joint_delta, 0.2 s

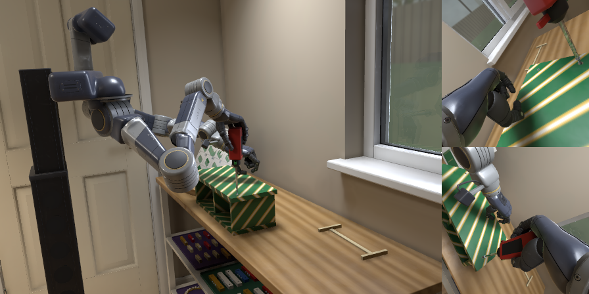R joints 61 67 -58 120 63 -89 10, 462 -212 1076, 17 -8 -98, 85 51 10, 36, tips 1 20 123, 22 67 125, 6 75 126, -11 79 122, -27 68 109. L joints 14 69 -87 78 45 -38 25, 572 -116 933, 24 -19 -95, -61 73 -30, 8, tips 18 -30 107, 18 -64 108, 6 -43 74, -10 -40 66, -22 -39 59. Torso joints 589. Base. Camera -62 -1394 1330, 37 91 -20, 92 -39 -6

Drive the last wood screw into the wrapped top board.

R503494495503495503498485t505524495i499491498m499491498r500497500l500501500 L500500500500500500500499t500500500i500500500m500499499r500500499l500500499 B500500500
